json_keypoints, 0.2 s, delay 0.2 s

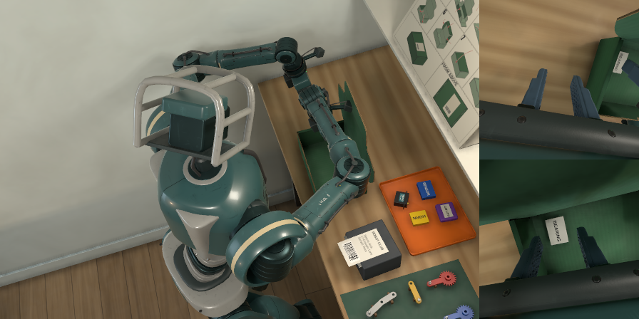R 473 138 82, 26 -10 -96, -35 -94 0, 50. L 489 294 122, 22 -13 -97, -34 -94 5, 35. Base. Camera -161 -821 1591, 19 57 -80, 85 -50 -16
{"right": {"points": [440.8, 150.1, 197.1, 484.8, 170.4, 81.9, 460.4, 105.0, 82.2]}, "left": {"points": [462.7, 309.2, 238.2, 479.2, 268.0, 123.4, 497.9, 319.3, 120.7]}, "base": [0.0, 0.0, 0.000]}

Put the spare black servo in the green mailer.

{"right": {"points": [391.9, 94.2, 251.5, 432.6, 121.4, 136.0, 416.0, 49.8, 136.6]}, "left": {"points": [462.7, 309.3, 238.2, 479.2, 268.1, 123.4, 497.9, 319.4, 120.7]}}
